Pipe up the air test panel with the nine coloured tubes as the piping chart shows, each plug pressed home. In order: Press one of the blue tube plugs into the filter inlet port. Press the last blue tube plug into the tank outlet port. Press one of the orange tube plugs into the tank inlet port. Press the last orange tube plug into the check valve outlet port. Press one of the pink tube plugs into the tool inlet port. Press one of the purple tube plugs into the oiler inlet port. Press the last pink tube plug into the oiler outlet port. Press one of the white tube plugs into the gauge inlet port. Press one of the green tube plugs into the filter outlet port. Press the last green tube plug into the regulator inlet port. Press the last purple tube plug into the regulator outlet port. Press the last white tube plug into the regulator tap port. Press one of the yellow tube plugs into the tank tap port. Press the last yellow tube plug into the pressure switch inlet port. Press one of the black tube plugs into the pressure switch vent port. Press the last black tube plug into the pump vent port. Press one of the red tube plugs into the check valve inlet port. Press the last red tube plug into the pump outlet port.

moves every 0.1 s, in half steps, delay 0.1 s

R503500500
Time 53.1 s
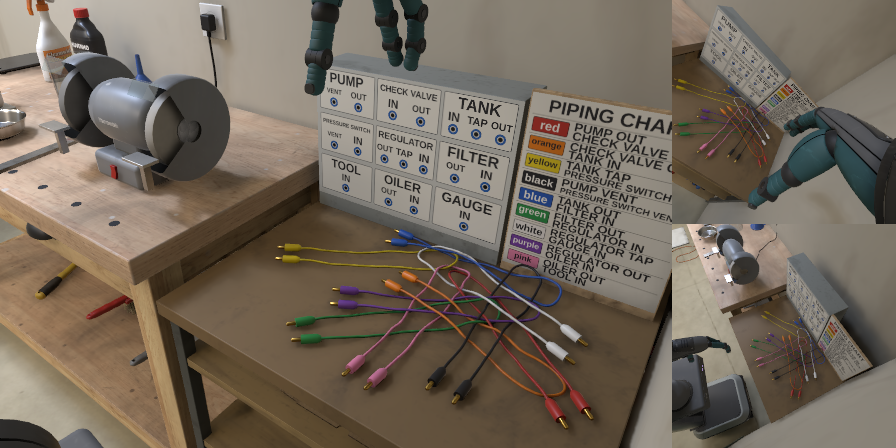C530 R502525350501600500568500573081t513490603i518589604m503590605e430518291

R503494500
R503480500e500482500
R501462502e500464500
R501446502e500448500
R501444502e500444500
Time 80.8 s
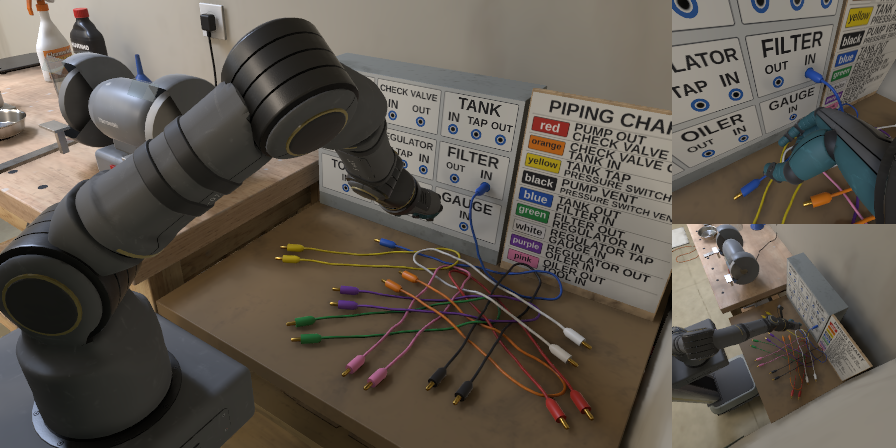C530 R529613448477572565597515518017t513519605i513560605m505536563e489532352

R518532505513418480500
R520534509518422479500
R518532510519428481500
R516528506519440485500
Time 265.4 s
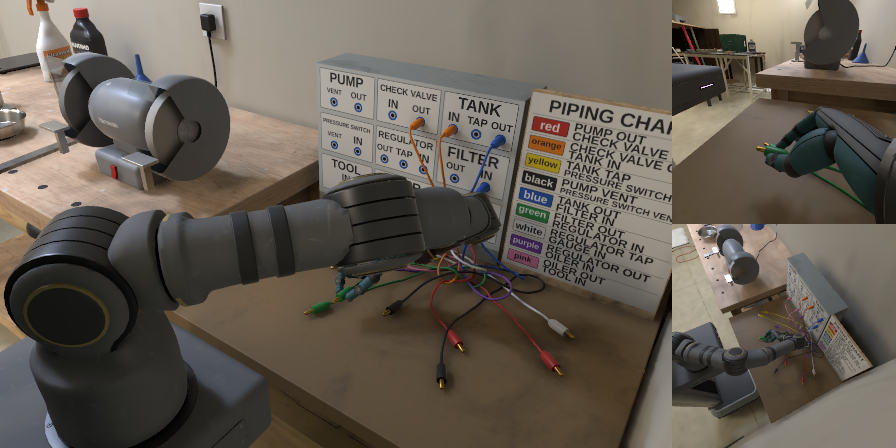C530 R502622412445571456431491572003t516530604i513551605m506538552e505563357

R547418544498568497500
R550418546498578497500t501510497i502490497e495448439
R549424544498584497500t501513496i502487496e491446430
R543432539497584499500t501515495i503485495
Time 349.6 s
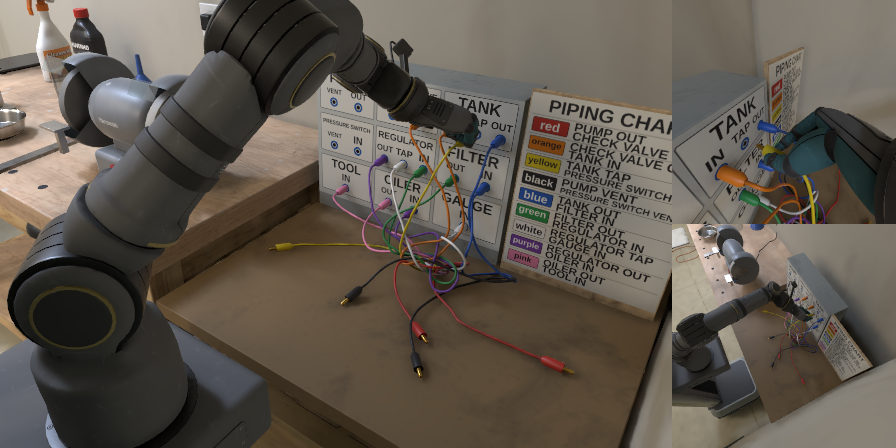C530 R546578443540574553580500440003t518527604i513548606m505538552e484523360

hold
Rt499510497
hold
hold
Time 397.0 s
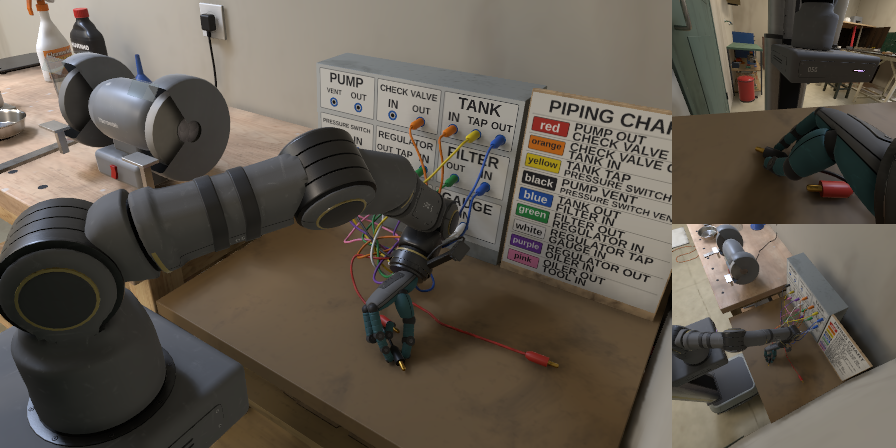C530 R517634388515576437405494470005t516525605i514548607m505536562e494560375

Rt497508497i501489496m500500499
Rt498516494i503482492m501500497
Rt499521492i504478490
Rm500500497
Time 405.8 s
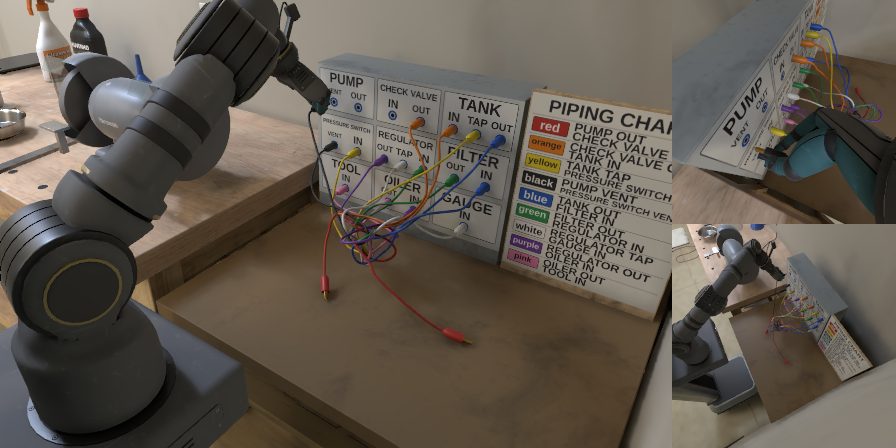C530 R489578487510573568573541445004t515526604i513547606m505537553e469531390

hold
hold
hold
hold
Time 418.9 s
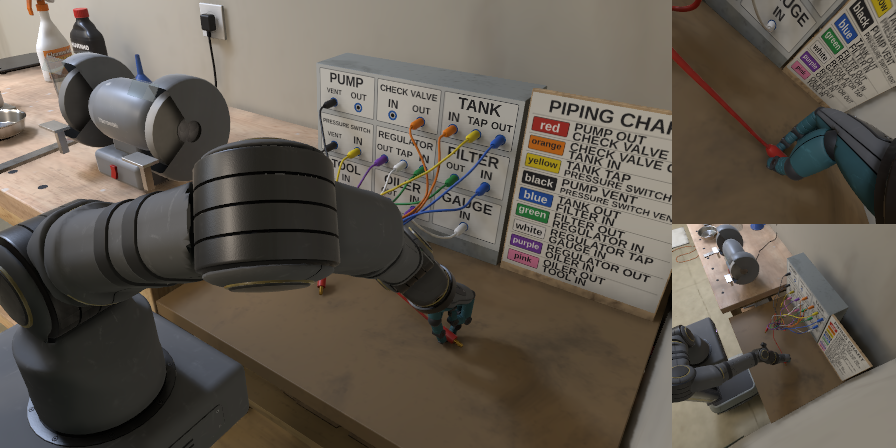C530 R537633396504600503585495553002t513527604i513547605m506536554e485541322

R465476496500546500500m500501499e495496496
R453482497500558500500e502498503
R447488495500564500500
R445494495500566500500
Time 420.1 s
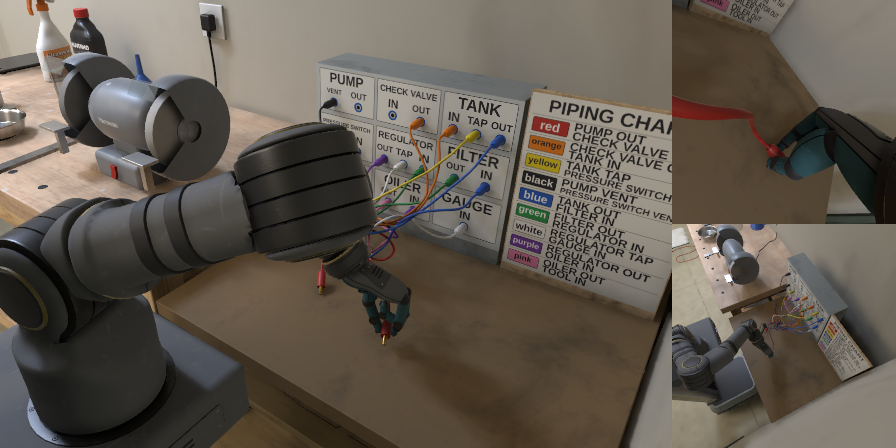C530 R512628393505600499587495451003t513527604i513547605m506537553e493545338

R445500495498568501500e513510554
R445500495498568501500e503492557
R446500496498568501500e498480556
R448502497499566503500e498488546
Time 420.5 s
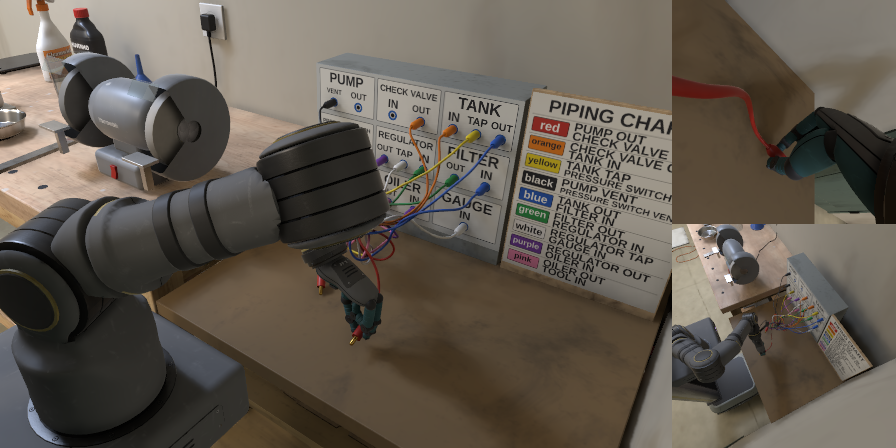C530 R503628392504600497561495421003t513527604i513547605m506537553e494545346

R453506497499560503500e501498535
R463512497499548503500e501500528
R475520497498532501500e500500526
R486524500498518501500e501502521
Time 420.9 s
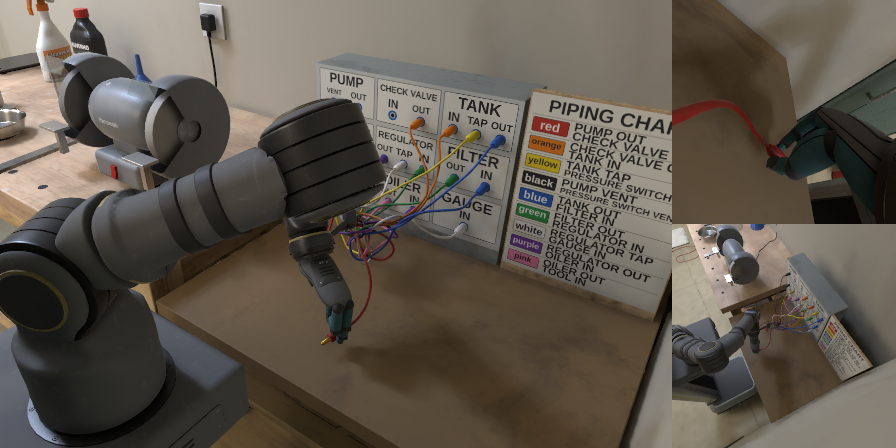C530 R495630391502600495532495405003t513527604i513547605m506537553e494544352

R494524499
R498516501
hold
hold
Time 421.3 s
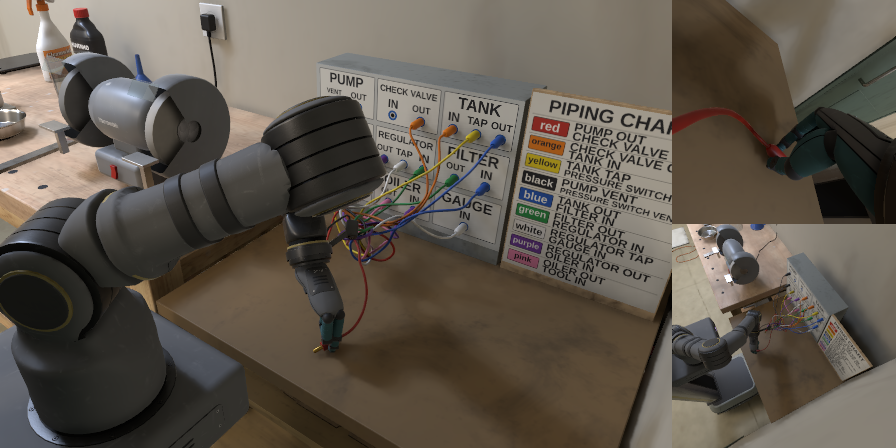C530 R494633391502600495526494404003t513527604i513547605m506537553e494545354

R500500500
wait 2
Rt501511497i502490496
Rt501500500i500499500
Rt500499500i500501500
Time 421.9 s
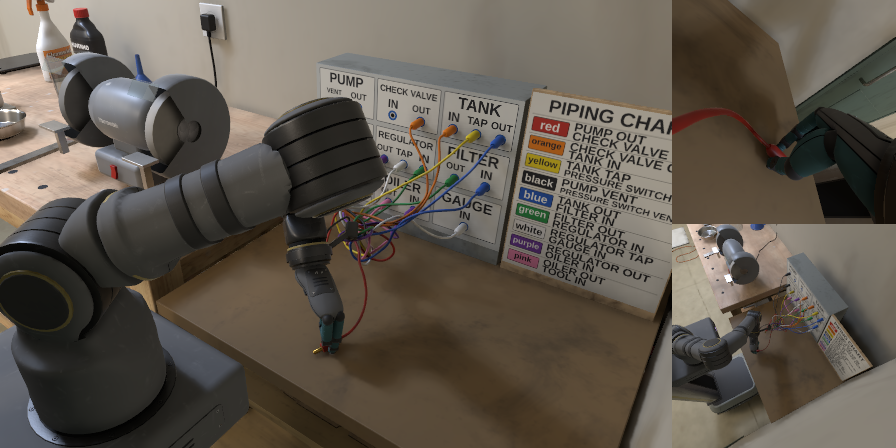C530 R494633391501600495527495404004t513527604i514548605m506537553e494545354

Rt500498500i500501500
Rt500498500i500502500
Rt500498500i500502500
Rt500492500i499510500m500500502
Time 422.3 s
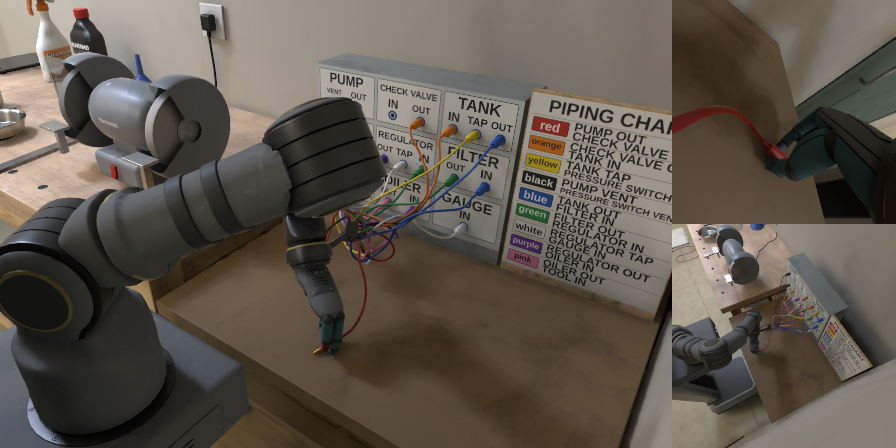C530 R494633391501600495527495404007t513524605i513550605m506537553e494545354

Rt499491500i499509500m500499506
hold
Rt500494499m500500503
Rm500500502
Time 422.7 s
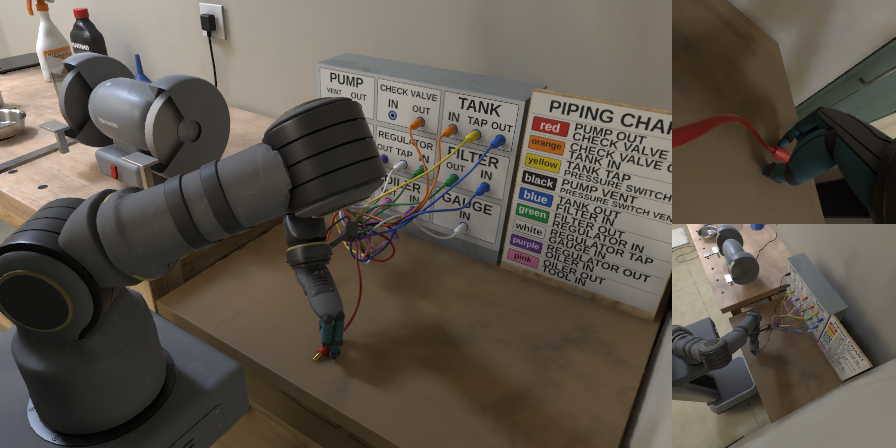C530 R494633391501600495527495404019t512517605i513559605m506536558e494545354

Rt500498500m500500502
R497496499t500503500
R493488497t500505501m500500502
R488474496m500500502
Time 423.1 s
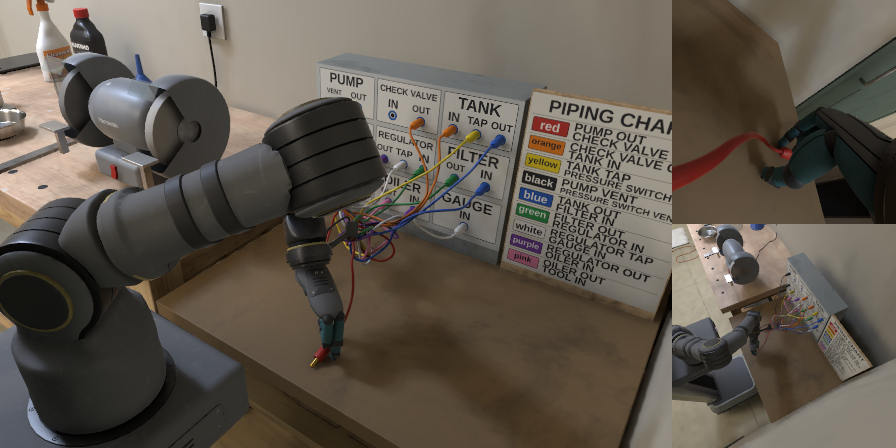C530 R494633391501600495527495404020t513515604i512560605m506536560e494545354

R483460496500498500500
R487448501498488497500t500501500
R498442508496476493500
R520442520494458487500
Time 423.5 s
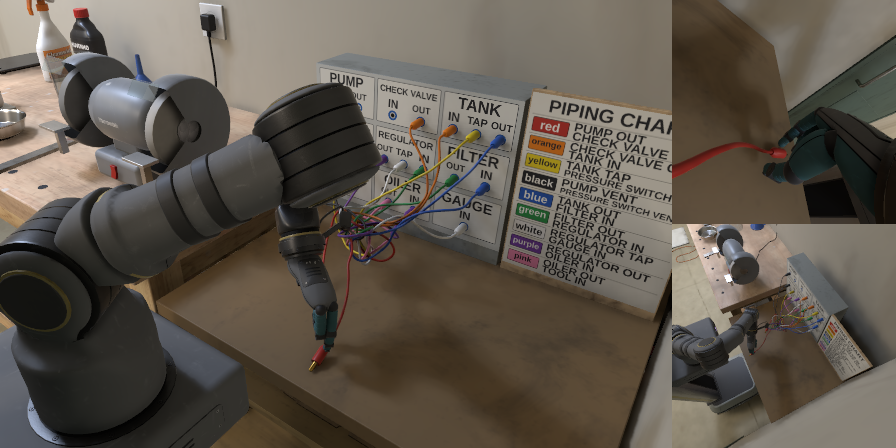C530 R492626391503600495530494405017t513519605i512560605m506536562e491539352

R546448532494442483500e480466506
R566454541494430480500e479468501
R580456544495424477500e479468492
R587458544498422475500e474464478
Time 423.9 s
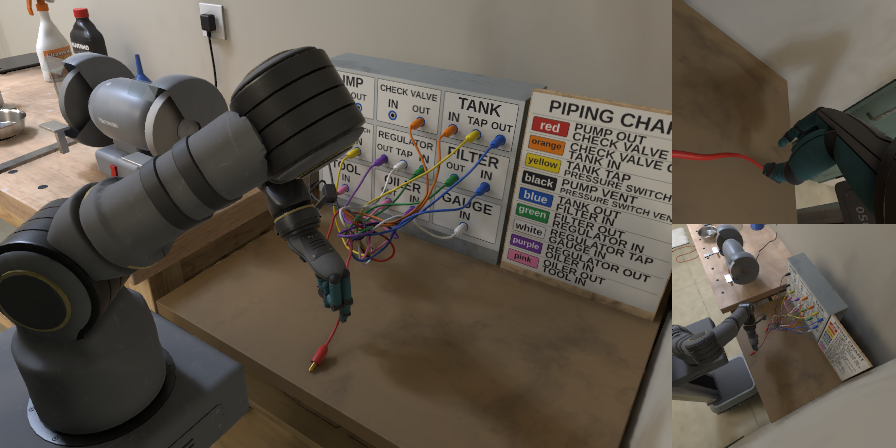C530 R499618396514599494559487420017t513519605i512560605m506536562e488533353

R589458543503420475500e471462462
R591460542507420477500e469464447
R589460540508418479500e466468434
R587462537512418481500e465474423
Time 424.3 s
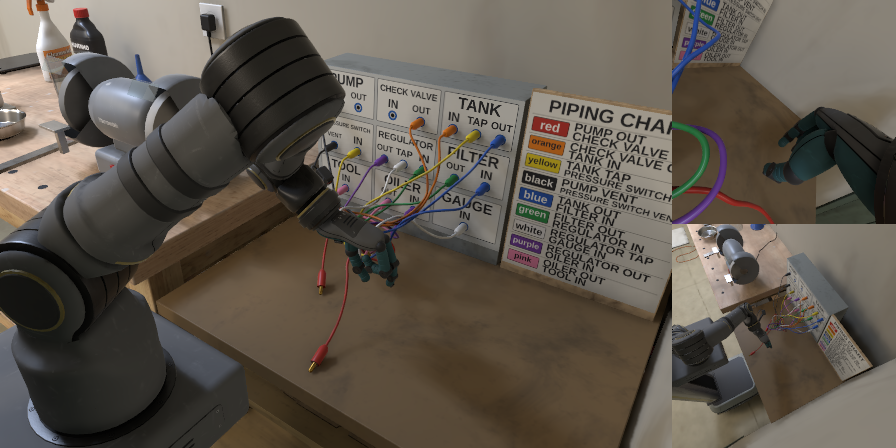C530 R515610404528596505586478454017t513519605i512560605m506536562e483527345

R580464532514418484500e464482414
R564468526518418487500e465494406
R547474518517418489500e467508403
R524484511519416493500e470526396
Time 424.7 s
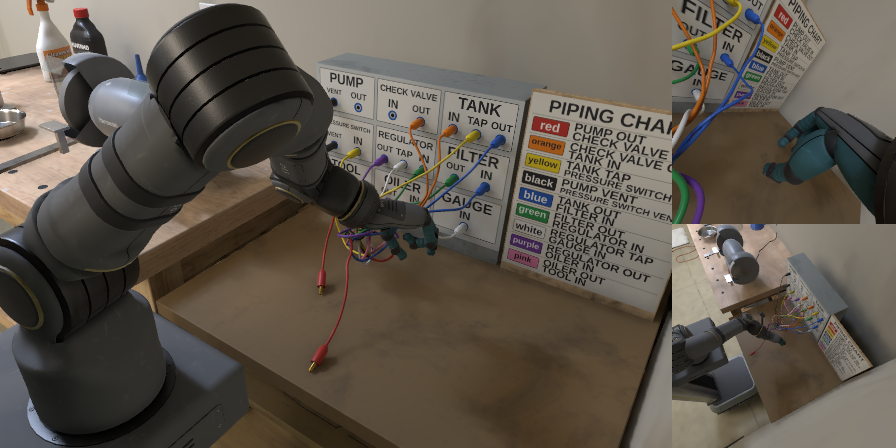C530 R528605411529592526596471496017t513519605i512560605m506536562e477526331

R502494503518416495500e477544392
R481506496519416500500
R465514486518418505500
R456520478517418508500
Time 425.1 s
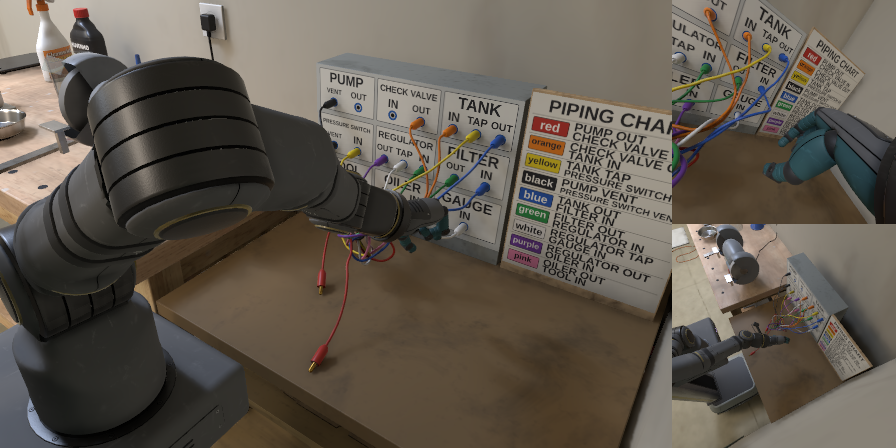C530 R527604412513588545587468538017t513519605i512560605m506536562e474533314

R452524473515418512500
R450524470511416514500
R453524466508416516500
R455524467505416518500
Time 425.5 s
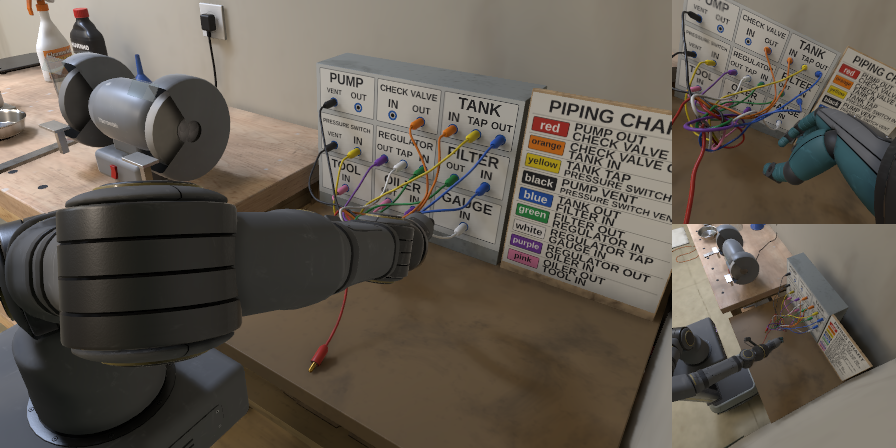C530 R518607408484585551562468572017t513519605i512560605m506536562e473543306

R460526466501418521500
R463526471497418521500
R468526475494418520500
R472528482490418521500
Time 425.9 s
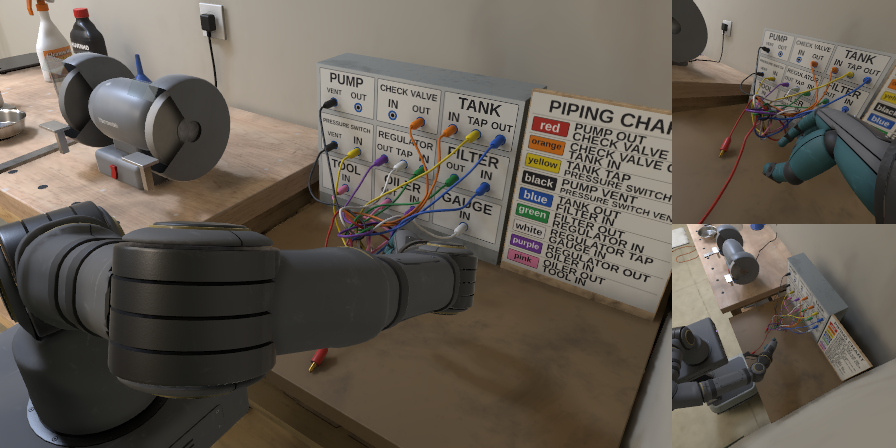C530 R510611402454581536525472593017t513519605i512560605m506536562e481549311

R477532486487418520500
R479536490483418518500
R480540494481418515500
R482542497479422511500
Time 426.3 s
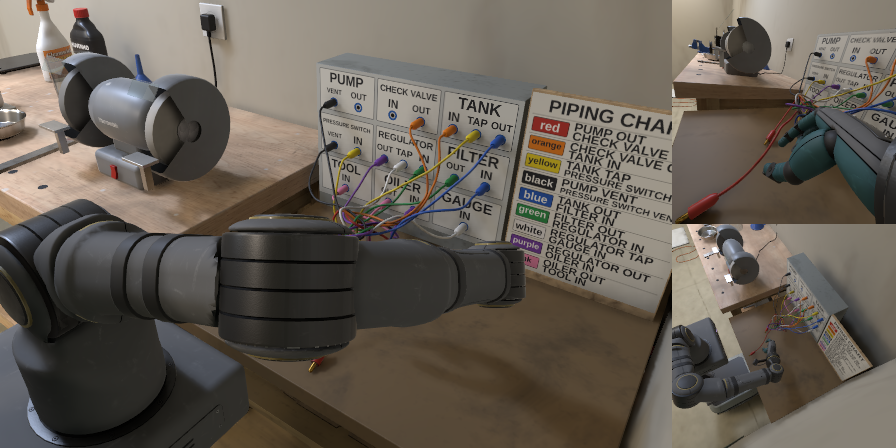C530 R506617398436577504481479596017t513519605i512560605m506536562e493555326

R485540502478426509500
R488534503481438507500
R490524504484454505500
R494516502489470502500
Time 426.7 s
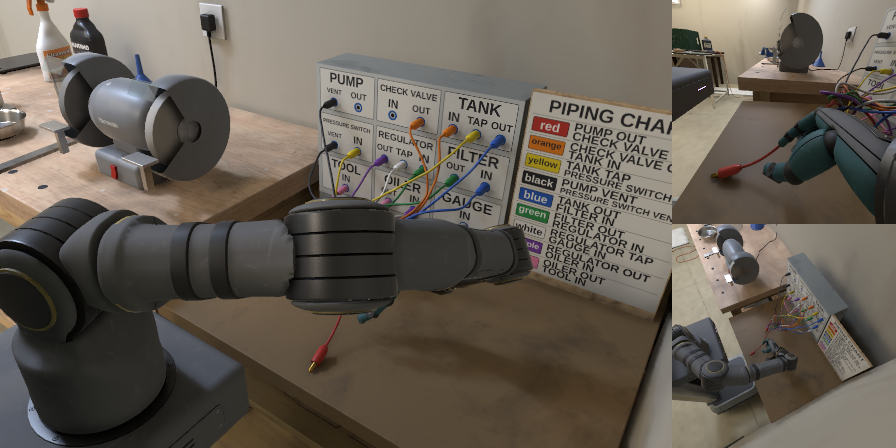C530 R503623397438572469445488583017t513519605i512560605m506536562e498562344

hold
hold
hold
hold
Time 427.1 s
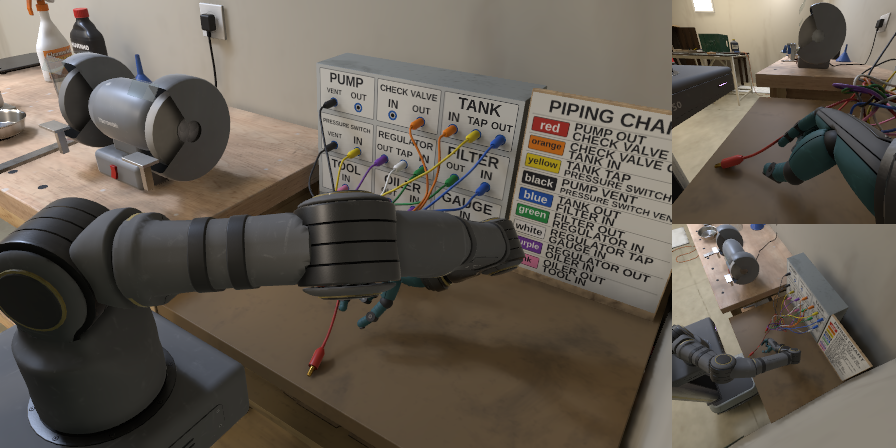C530 R503624397441570461437490577017t513519605i512560605m506536562e499563347

hold
R498500501
hold
R498500501
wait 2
R491502494502492496500
R478506483506482491500
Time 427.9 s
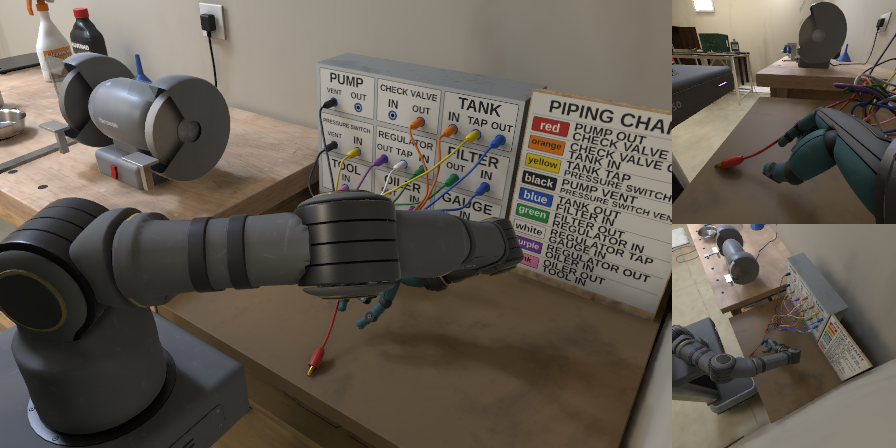C530 R503624397441570461437490577017t513519605i512560605m506536562e499562347

R459510469514464484500
R446514459520452480500
R442518454522448479500
R448522455520454483500
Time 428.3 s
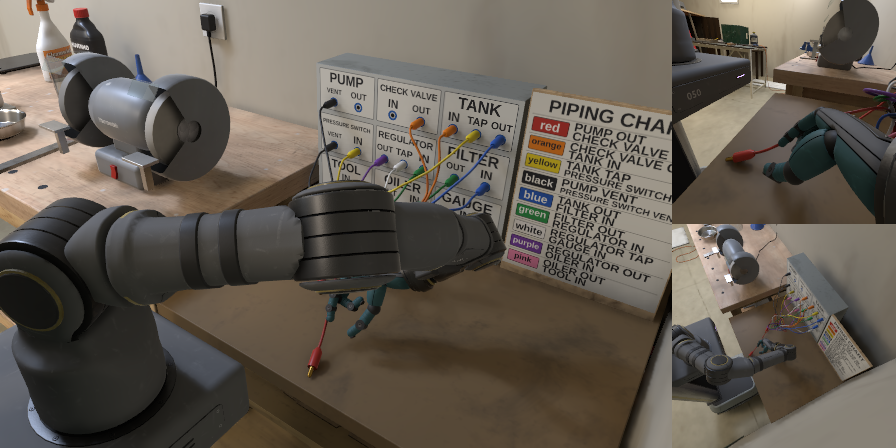C530 R496627392456579456422491562017t513519605i512560605m506536562e497556342

R461524465514468489500
R476526477508482495500
R490522488
R497518495
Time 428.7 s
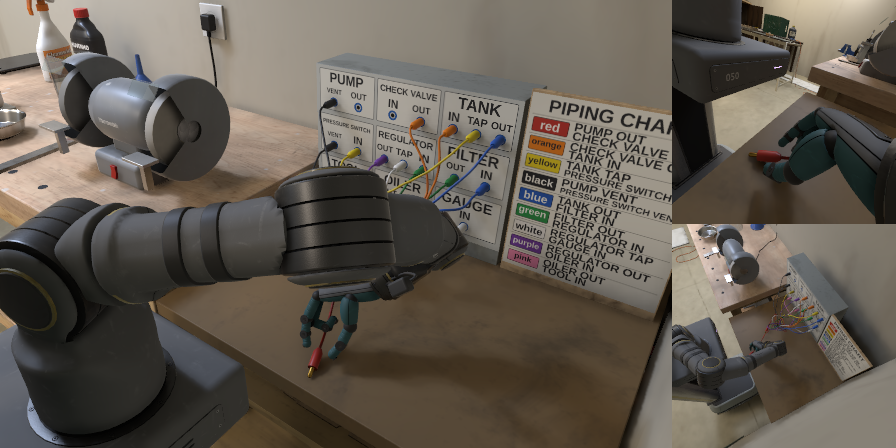C530 R490631386470585456412492546017t513519605i512560605m506536562e496554339

R499510498
hold
hold
hold
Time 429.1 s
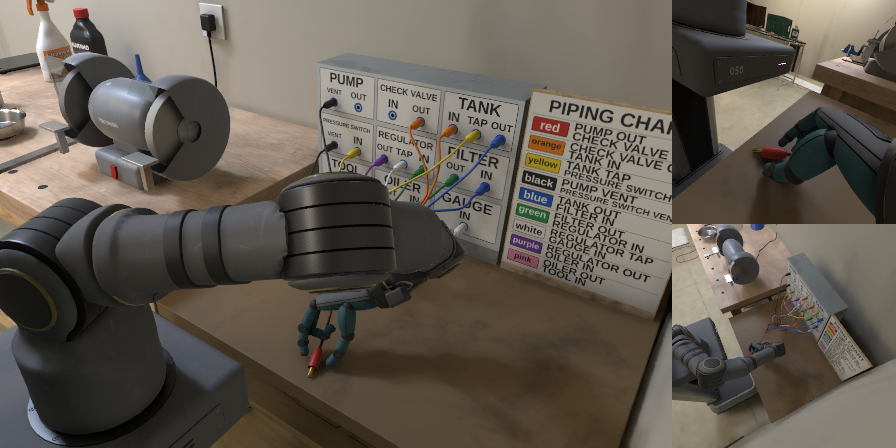C530 R490633386470585456411492546017t513519605i512560605m506536562e497555339

R499500498500492500500t500505500i500494500
R498500497500484500500
Rt500505500i500494500
Rt500505500i501494500
Rt500504500i501494500
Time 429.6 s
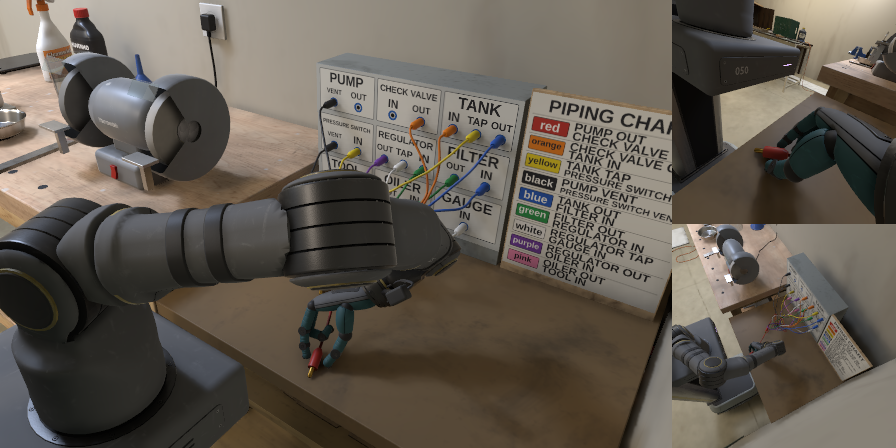C530 R490633385473585455409492540009t513524605i513554606m506536562e497555341

Rt500505500i501494500
Rt500505500i501494500
R500498500t500505498i501494498
R500494500t501512496i502487495m500500498e499504491
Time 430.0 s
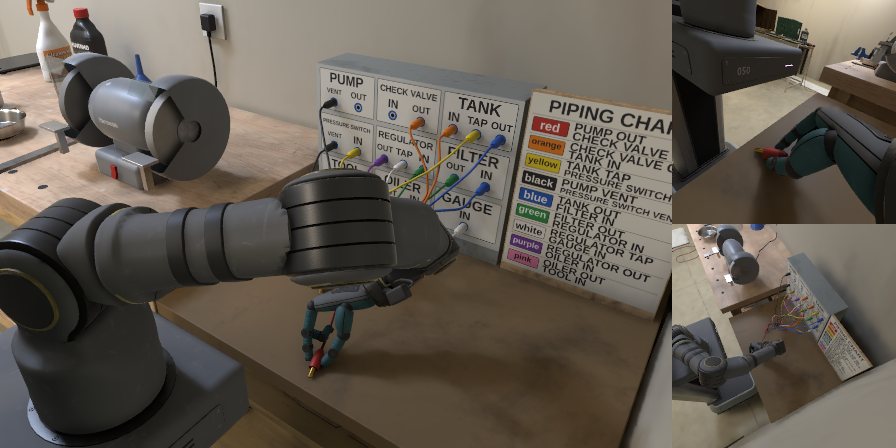C530 R490633385473585454408492539004t513527605i513550607m506536562e497555341

R498484501500502500500t502519492i503481491m500500497e497498488
R500468504498510501500t502521492i503481491e494486487
R502448511496522500500t502521492i503480491m500500497e489472483
R506428520492542503500m500500497e483460477
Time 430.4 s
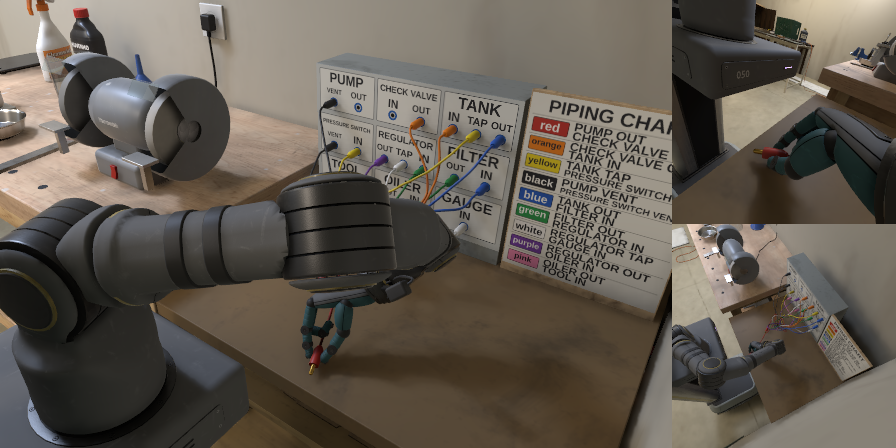C530 R490630385472585455410492542002t512528604i516548606m506536559e496553339

R505412527490556504500t504521492e476452470
R506402536489570505500m500500497e470448464
R507400541488576507500
R508400547491580508500
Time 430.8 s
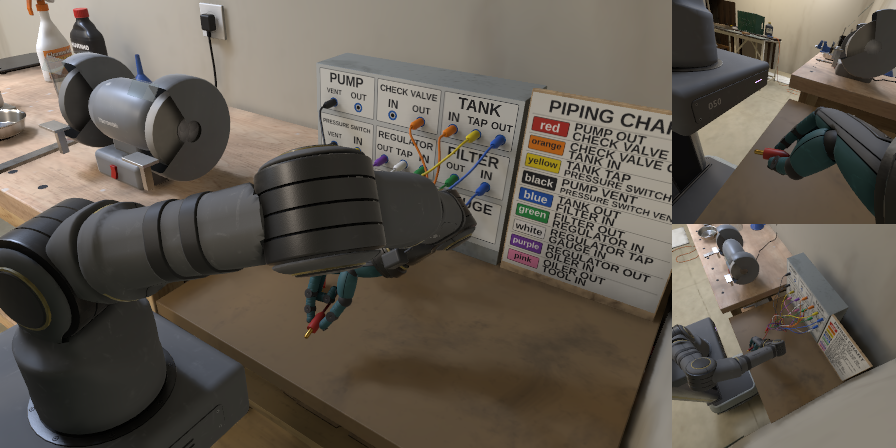C530 R490615390457582462428494569002t512528604i513548605m506537556e491544333

R509402551495580510500m500500498
R515408557496582512500
R522416564495582515500
R536432576497580518500t504521492m500501499
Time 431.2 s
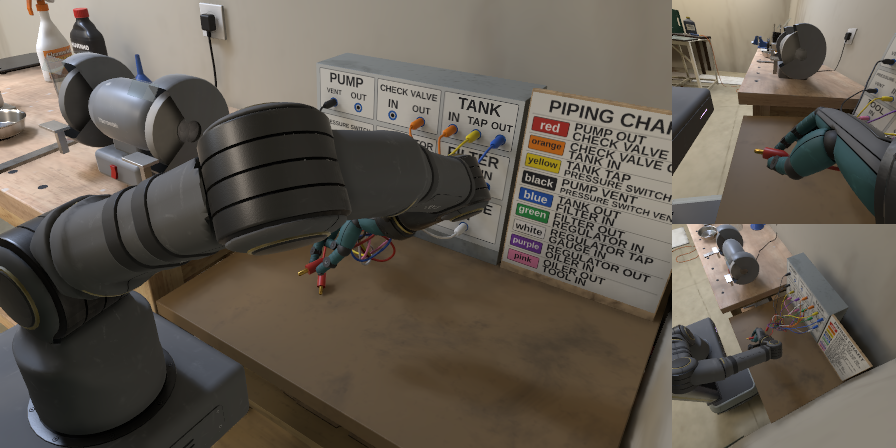C530 R491598400439578484468495595002t512528604i513548605m506537554e484535327

R550446587498580520500
R560462595499580522500
R562470598501580521500
R555478595503580519500
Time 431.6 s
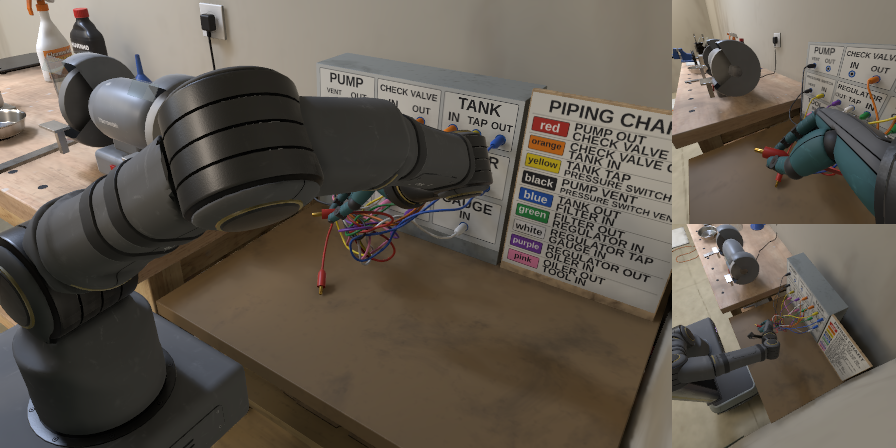C530 R499589416430570514515496599003t513528605i513548605m506538553e482532328

R548480590504582514500
R536480584504582510500
R526480578503584505500
R515480573501584502500
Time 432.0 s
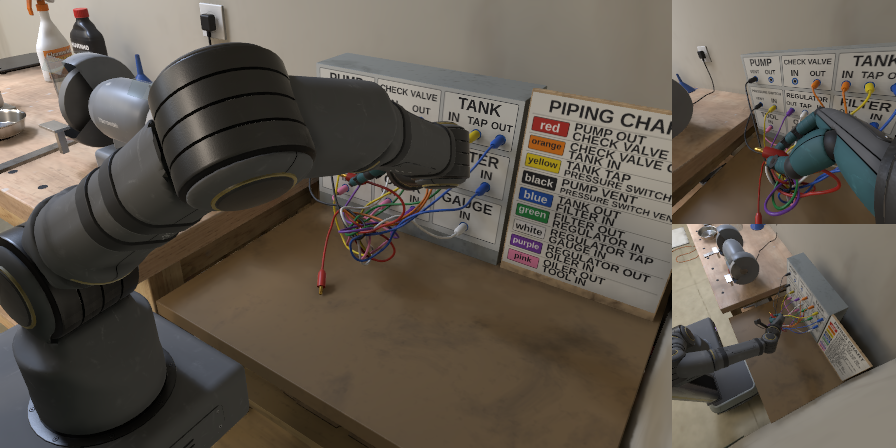C530 R507585432438564547559497581003t514528605i513548605m506538553e478527330

R508482568498584501500
R500482564494582499500
R494484558493582497500
R491484553492582498500
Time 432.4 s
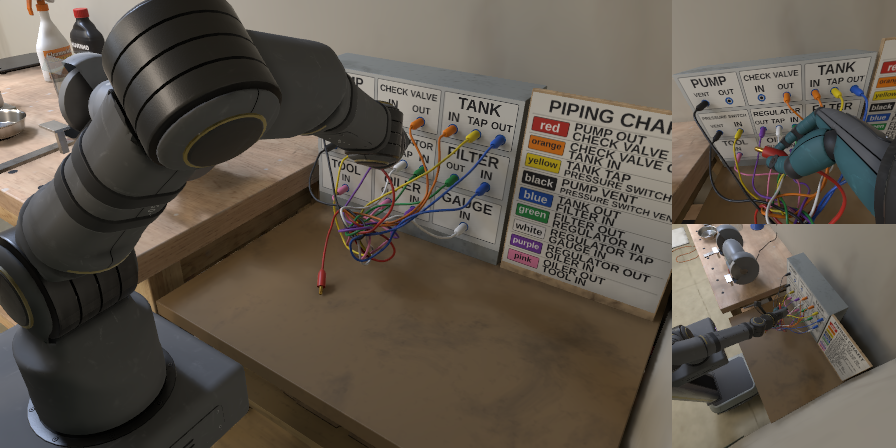C530 R509581444466564569590499544003t514528605i513548605m506538553e472519336

R489484550492584498500
R489478547490584499500
R488476545489582498500e464480603
R491478541488582500500e513512591
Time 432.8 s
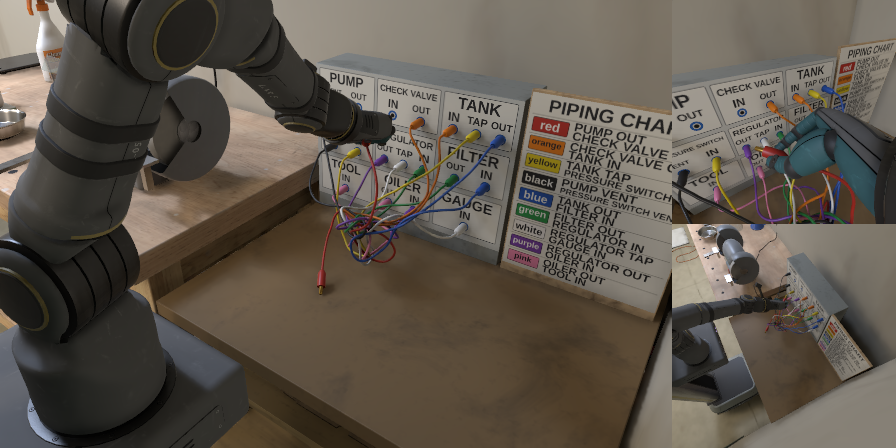C530 R509579453502567574600500497003t514528605i513548605m506538553e460511354

R495488541486580504500
R503498543487572506500t501521492
R511506547487560506500
R519508549490544504500
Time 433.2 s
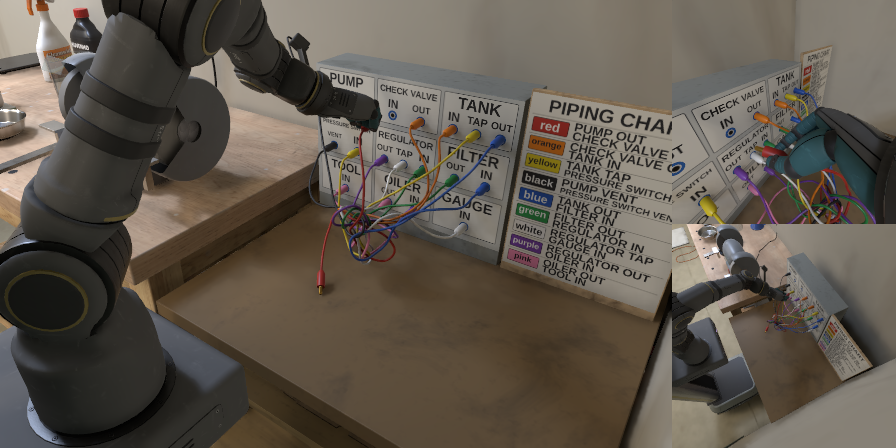C530 R510576459532572562589501454003t514528605i513548605m506538553e468518370

R524508546494528502500
R522504535
R518502524
R510500512
